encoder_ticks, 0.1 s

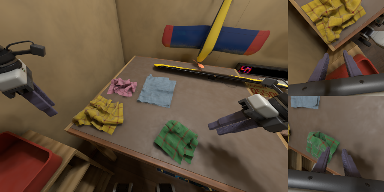R joints 103 96 -97 130 -68 74 46, 325 -281 876, 11 46 -88, -21 -85 -48, 36. L joints 123 74 -105 115 105 -101 -6, 374 353 942, 0 0 -100, -74 -67 0, 44. Torso joints 259. Base. Head 0 45. Camera 151 0 1231, 71 0 -71, 0 -100 0
3216,3140,939,3526,1273,2890,2573,36,3448,2886,851,3355,3246,898,1974,44,259,0,0,2048,2050,2560

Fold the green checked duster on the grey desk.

3237,3230,853,3540,1303,2817,2485,36,3449,2886,851,3355,3246,897,1974,44,258,0,0,2048,2051,2560
